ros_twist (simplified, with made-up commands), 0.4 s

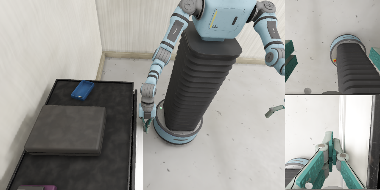R 544 -406 909, 35 2 -94, 1 -100 -1, 0. L 552 212 1074, 0 0 -100, 0 -100 0, 120. Camera 987 -474 1714, -64 5 -76, 0 100 6

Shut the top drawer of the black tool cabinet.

right_twist: {linear: {x: 0.000, y: -0.045, z: -0.002}, angular: {x: 0.00, y: 0.00, z: 0.00}}
right_gripper: {position: 0.000}
left_twist: {linear: {x: 0.000, y: 0.000, z: 0.000}, angular: {x: 0.00, y: 0.00, z: 0.00}}
left_gripper: {position: 0.120}
